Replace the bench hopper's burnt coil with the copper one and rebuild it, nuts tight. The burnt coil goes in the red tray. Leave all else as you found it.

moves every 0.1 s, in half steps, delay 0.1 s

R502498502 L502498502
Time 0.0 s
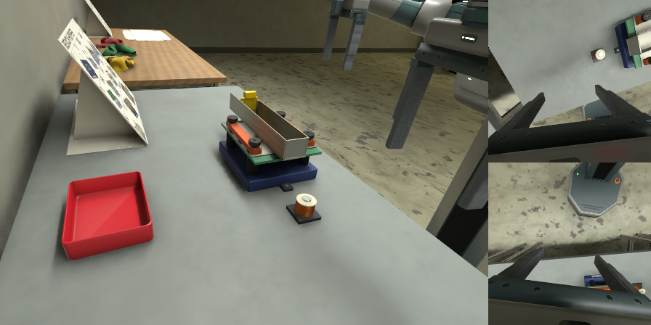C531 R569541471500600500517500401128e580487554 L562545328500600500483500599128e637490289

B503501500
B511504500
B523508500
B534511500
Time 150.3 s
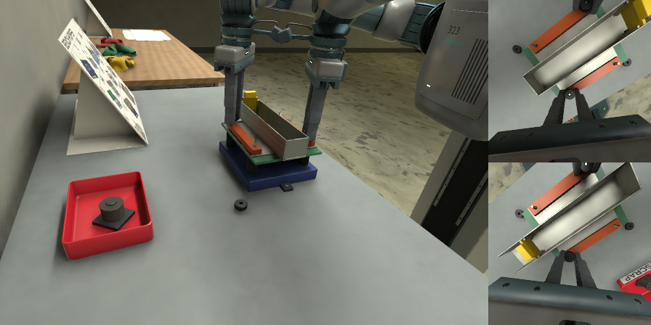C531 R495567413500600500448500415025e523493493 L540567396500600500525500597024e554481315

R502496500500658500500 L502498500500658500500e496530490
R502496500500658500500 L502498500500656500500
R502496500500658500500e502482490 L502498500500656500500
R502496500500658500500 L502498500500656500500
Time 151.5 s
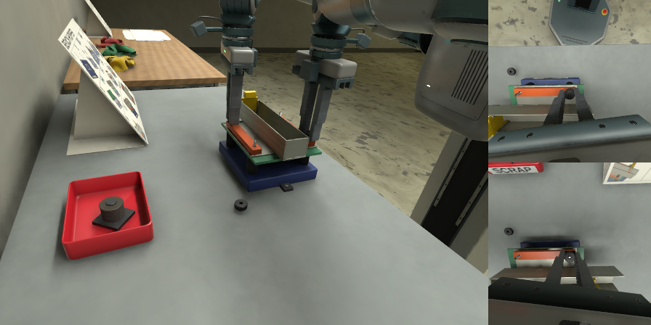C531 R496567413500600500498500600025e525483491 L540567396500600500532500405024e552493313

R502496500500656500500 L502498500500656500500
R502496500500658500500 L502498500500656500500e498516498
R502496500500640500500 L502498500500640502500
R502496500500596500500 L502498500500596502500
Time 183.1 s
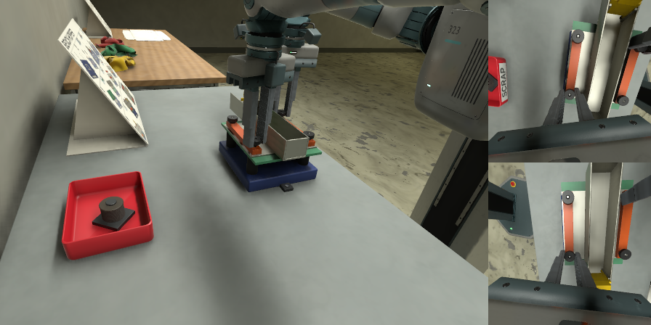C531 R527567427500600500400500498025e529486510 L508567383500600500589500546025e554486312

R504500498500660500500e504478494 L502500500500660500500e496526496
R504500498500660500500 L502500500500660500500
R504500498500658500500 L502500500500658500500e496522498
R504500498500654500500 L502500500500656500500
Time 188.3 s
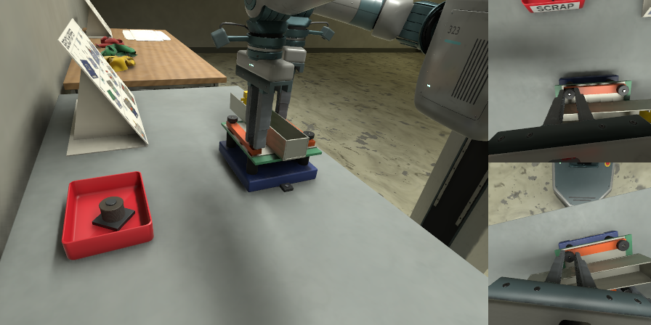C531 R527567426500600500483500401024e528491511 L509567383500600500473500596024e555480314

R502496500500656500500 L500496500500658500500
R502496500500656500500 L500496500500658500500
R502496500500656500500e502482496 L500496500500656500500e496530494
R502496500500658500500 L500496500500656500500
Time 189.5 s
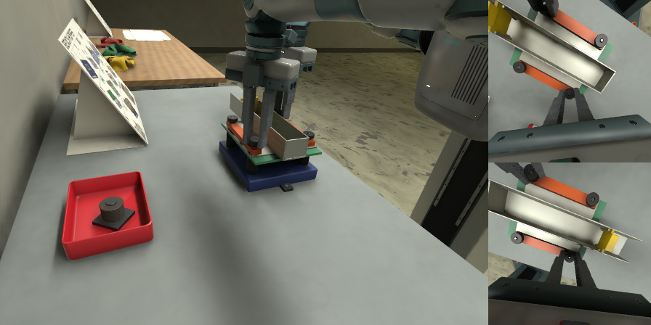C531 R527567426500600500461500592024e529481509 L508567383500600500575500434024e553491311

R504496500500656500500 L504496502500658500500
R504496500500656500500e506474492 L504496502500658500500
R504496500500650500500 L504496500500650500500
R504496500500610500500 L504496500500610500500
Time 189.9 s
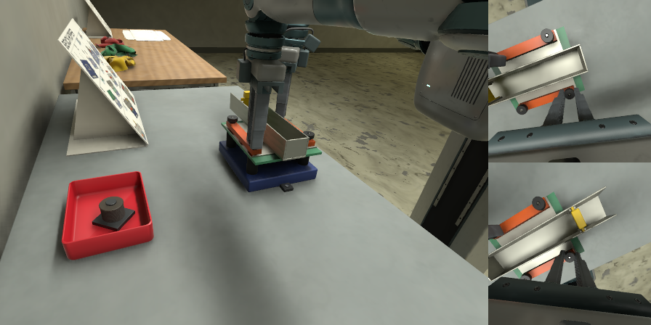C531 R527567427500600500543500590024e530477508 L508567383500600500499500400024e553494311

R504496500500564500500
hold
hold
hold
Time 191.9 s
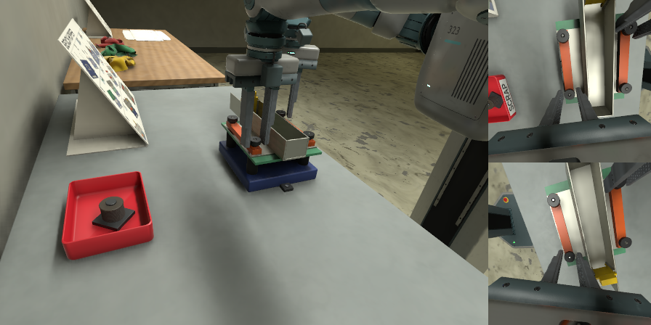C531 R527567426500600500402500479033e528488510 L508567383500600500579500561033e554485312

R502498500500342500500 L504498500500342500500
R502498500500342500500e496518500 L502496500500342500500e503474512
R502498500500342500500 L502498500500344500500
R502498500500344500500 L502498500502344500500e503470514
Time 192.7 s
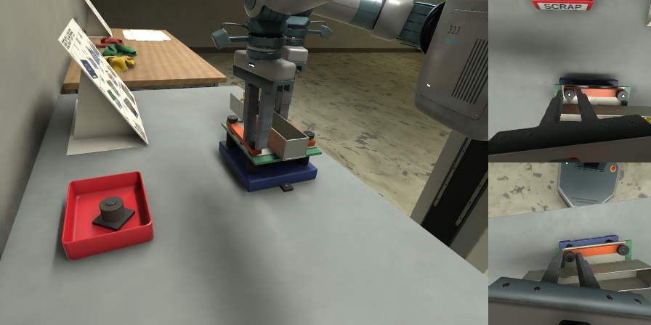C531 R527567426500600500534500406033e527494511 L508567383500600500429500570033e556475316

R502498500500342502500 L502498500500342500500
R502498500500346502500 L502498500500346500500e505464524
R504498500500382502500 L502496498500382500500
R504500500500432500480 L502498498500432500481
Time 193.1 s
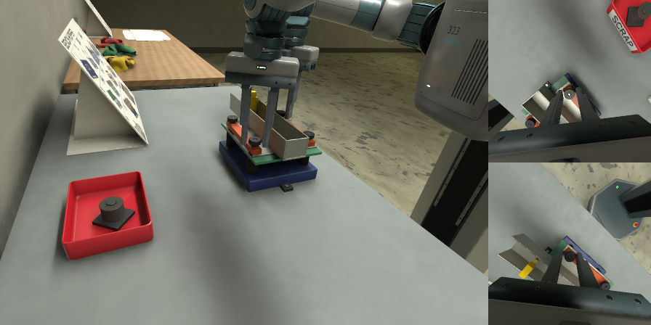C531 R527567427500600500593500464033e527496511 L508567383500600500400500493033e557470319

R502500500500506500500 L502498498500506500500
R502498498500574500500e500492498 L502498500500574500500e495524488
R502498498500622500500 L502498500500622500500
R502498498500646500500 L502498500500646500500e491540482
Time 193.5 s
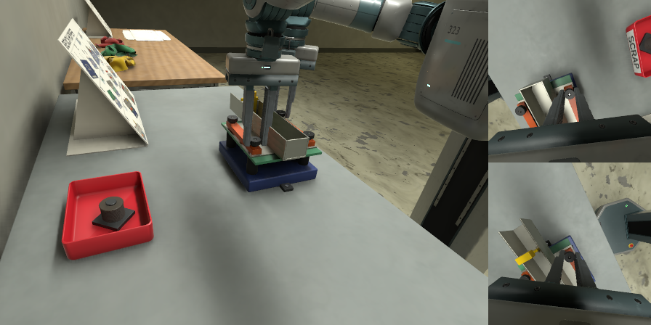C531 R527567427500600500592500461025e527496511 L508567383500600500400500496024e556471319

R502498498500654500500 L502498500502654500500
R502498498500656500500e502484498 L502498500502656500500e493538482
R502498500500656500500 L502498500500656500500
R502498500500656500500 L502498500500656500500
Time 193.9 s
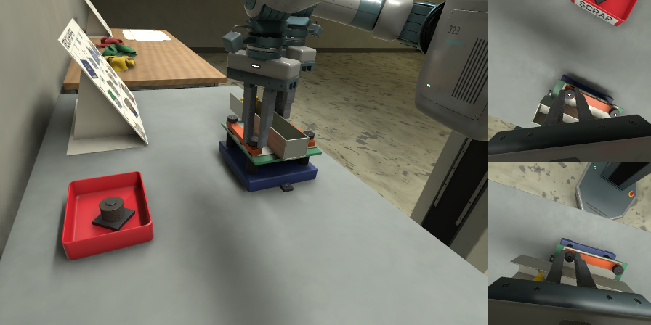C531 R527567427500600500533500406025e527493511 L508567383500600500429500571024e555477315

R502498500500658500500e502484498 L502498500500656500500e493536488
R502498500500658500500 L502498500500658500500
R502498500500658500500e502480496 L502498500500658500500e494530494
R502498500500656500500 L502498500500658500500
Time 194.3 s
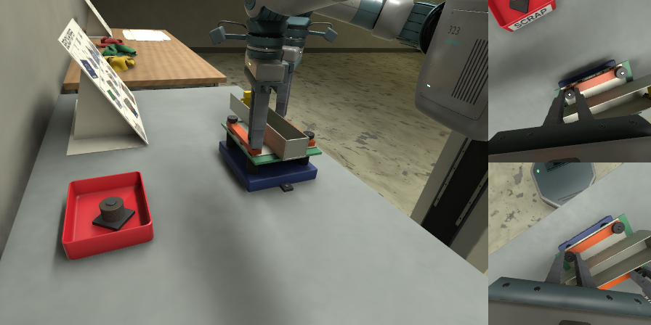C531 R527567426500600500451500413025e528490510 L509567383500600500507500600024e555482313

R502498500500656500500 L502498500500656500500
R502498500500656500500e502482498 L502498500500656500500e494528498
R502498500500658500500 L502498500500656500500
R502498500500658500500 L502498500500658500500
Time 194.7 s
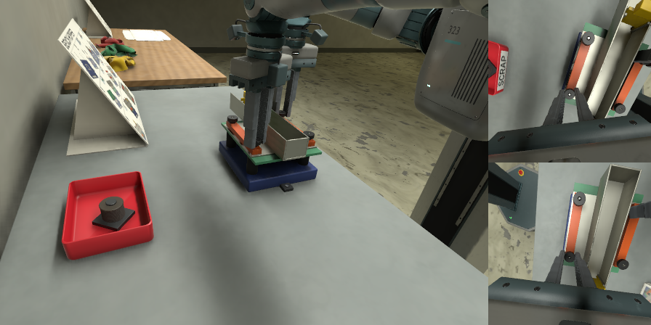C531 R527567426500600500402500480025e528487510 L508567383500600500580500560024e554486312

R502498500500658500500e504480496 L502498500500658500500e494526498
R502498500500656500500 L502498500500658500500
R502498500500656500500 L502498500500656500500e496518500
R504498500500656500500 L502498500500656500500
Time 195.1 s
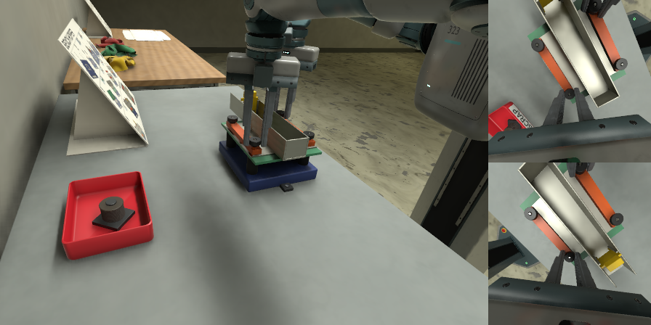C531 R527567426500600500421500561025e529484510 L508567383500600500598500479024e554490311

R504498500500658500500e504478496 L502498500500656500500
R504498500500658500500 L502498500500658500500
R504498500500658500500 L502498500500658500500e496520500
R504498500500656500500 L502498500500658500500
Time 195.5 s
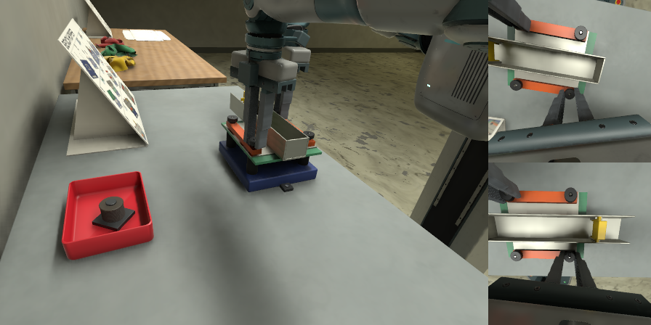C531 R527567426500600500494500600025e530480509 L508567383500600500549500413024e553493311

R504498500500656500500e506474492 L502498500500656500500
R504498500500626500500 L502498500500626500500
R504498500500582500510 L502498500500580500510
R504498500500510500508 L502498500500510500509
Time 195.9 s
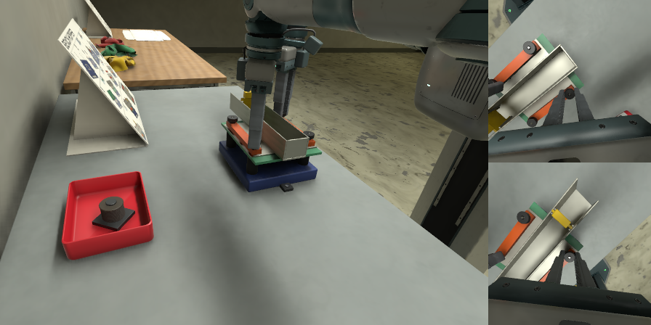C531 R527567427500600500566500575025e531477508 L508567383500600500472500404024e553495311

R502498500500438500500 L502498500500438500500e498492506
R502500500500386500500 L502500500500386500500
R500500500500358500500e492528504 L502498500500358500500
R502498498500348500500 L502498500500348500500
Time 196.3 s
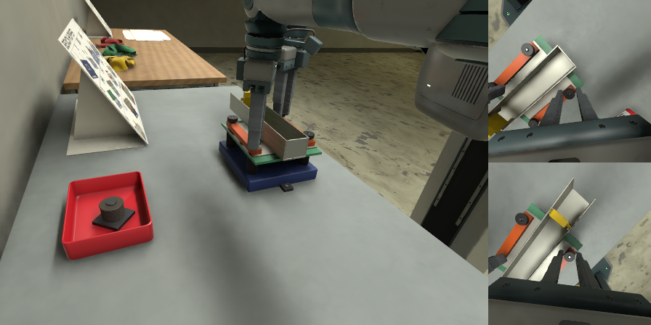C531 R527567427500600500542500591033e530479509 L508567383500600500502500400033e553494311

R502498500500344502500 L504498500500344500500e500482506
R502498500500342500500 L504498500500344500500
R502498500498342500500e496522506 L502498500500342500500
R502498500500344500500 L502498500500344500500
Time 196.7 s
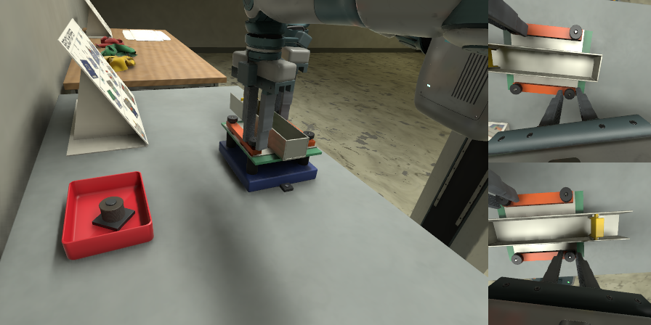C531 R527567426500600501459500591033e529483509 L508567383500600500576500435033e554491311

R502498500498344500500 L502498500500342500500e500480508
R502498500500344500500 L502498500500344500500
R502498500500342500500 L502498500500344500500
R502500500500342500500e494524500 L504498500500344500500e500480508
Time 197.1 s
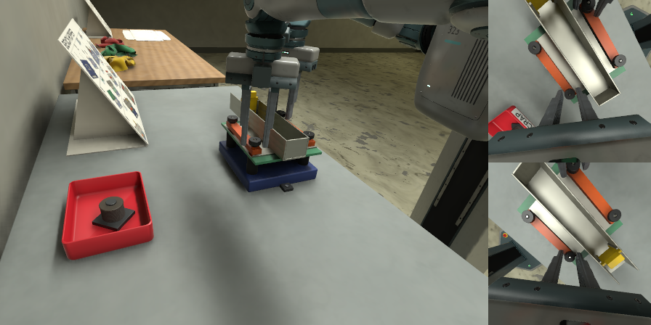C531 R527567427500600500405500530033e529486510 L508567383500600500599500514033e554488312

R502498500500342500500 L502498500500342500500
R502498500500344500500 L502498500500342500500e502474510
R502498500500344500500 L502498500500342500500
R502498500500344500500e496520500 L502498500500344500500e503474512
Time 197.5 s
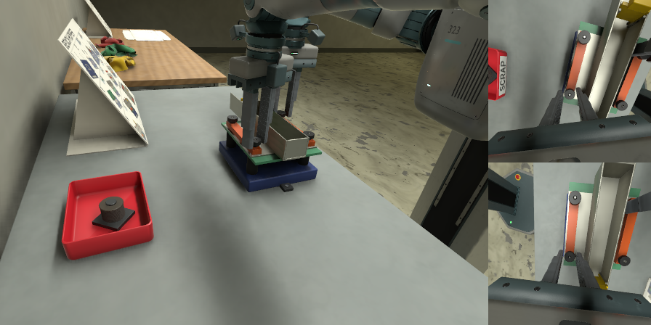C531 R527567426500600500415500447033e528490511 L508567383500600500554500584033e554484313

R502500500500344500500 L502496500500344500500
R502498498500344500500e496516500 L502498500502344500500e503472512
R502498500500342500500 L502498498502344500500
R502498500500342500500 L502498500500342500500
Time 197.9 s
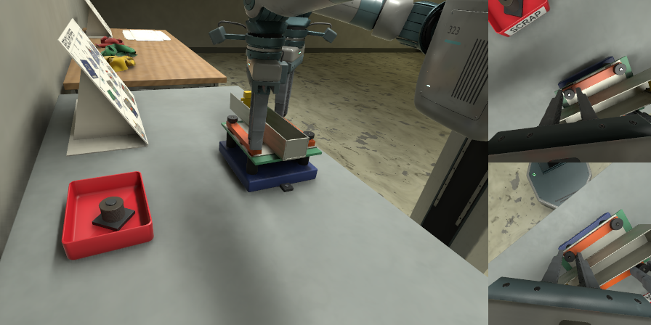C531 R527567426500600500484500401033e528492511 L508567383500600500472500596033e555479315

R502500500500342500500e498518500 L504498500500342500500e503470516
R502500500500344500500 L502498500500342500500
R502498500500344502500 L502498500500344500500e505466520
R502498500500344502500 L502498500500344500500
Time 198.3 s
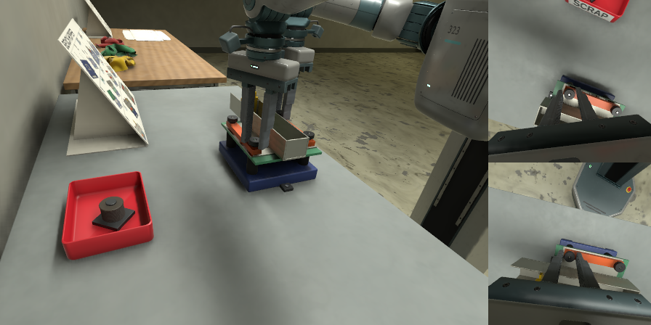C531 R527567427500600500564500423033e527495511 L508567383500600500409500541033e556474317

R502498500500364500500e498512500 L502498500500366500500
R502498500500410500500 L502496500500410502500
R502498500500454500500
L502498498
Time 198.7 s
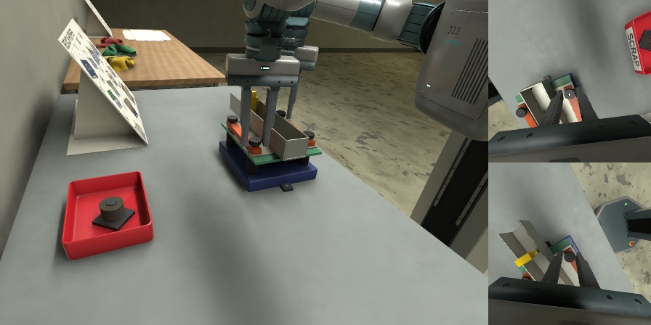C531 R527567427500600500598500480033e527496511 L508567383500600500403500476033e557470319

L502498498500494500500
hold
hold
hold
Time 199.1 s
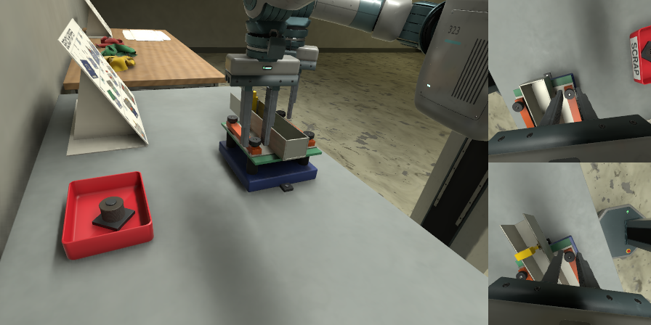C531 R527567427500600500599500484033e527496511 L508567383500600500404500471033e557469319

R502498500500548500481 L502498500500548500481
R502498500500594500500 L502498500500596500500e493528488
R502498498500634500500 L502498500500636500500
R502498498500650500500e502486498 L502498498500650500500e491538484
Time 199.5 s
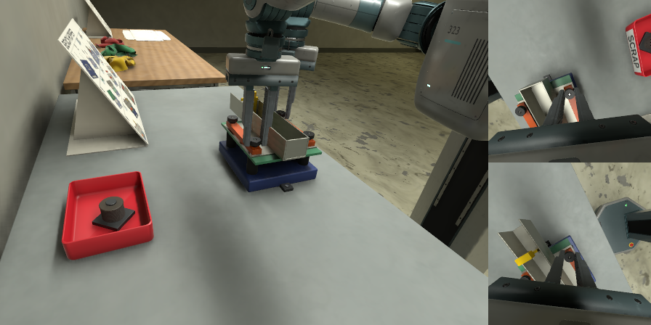C531 R527567427500600500591500458025e527496511 L508567383500600500400500499025e556472318

R502498500500654500500 L502498498500654500500
R502498500500656500500 L502500498500656500500e493538484
R502498500500656500500 L502500500500656500500
R502498500500658500500e502484498 L502500500500658500500e493536488
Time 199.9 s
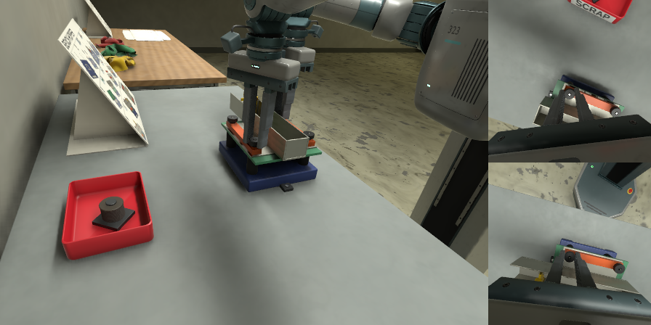C531 R527567427500600500529500404025e527493511 L509567383500600500432500574025e555478315

R502498500500658500500 L500500500500658500500
R502498500500658500500 L500500500500658500500e494532492
R502498500500656500500 L500500500500656500500
R502498500500656500500e502484496 L500500500500656500500
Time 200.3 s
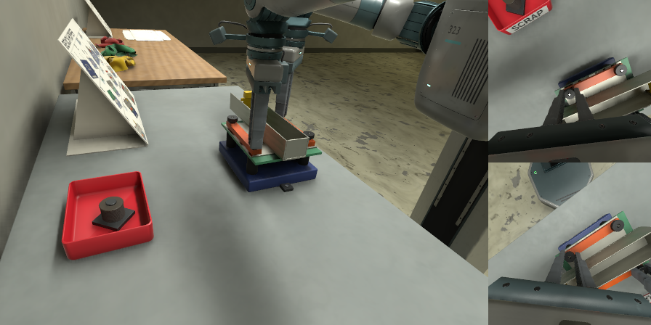C531 R527567426500600500447500415025e528491511 L509567383500600500512500599025e555483313

R502498500500656500500 L500500500500656500500
R502498500500658500500e504478496 L500500500500656500500e494530496
R502498500500658500500 L500500500500656500500
R502498500500658500500 L502500500500658500500e496522498
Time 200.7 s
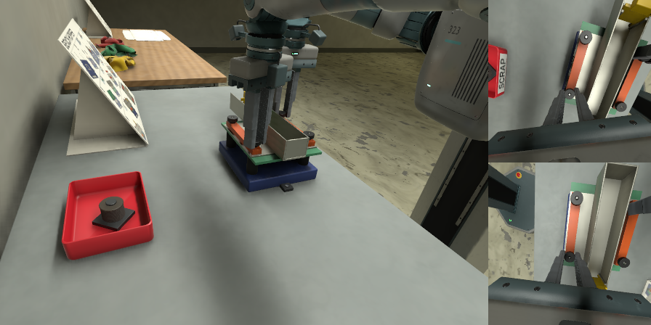C531 R527567426500600500401500484025e528487510 L509567383500600500582500557025e554487312

R502498500500656500500 L502500500500658500500
R502498500500656500500e504478496 L502500500500658500500
R502498500500656500500 L502500502500656500500
R504498500500658500500 L502500502500656500500e496520500
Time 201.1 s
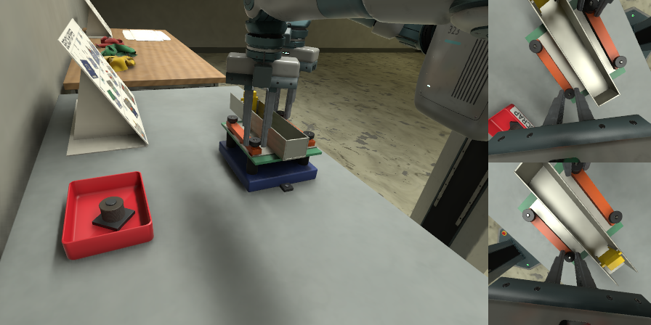C531 R527567426500600500423500564025e529484509 L508567383500600500597500475025e554490311

R504498500500658500500 L502500502500656500500
R504498500500658500500 L502500502500658500500
R504498500500656500500e504478494 L502500500500658500500e496520500
R504498500500656500500 L502500500500658500500
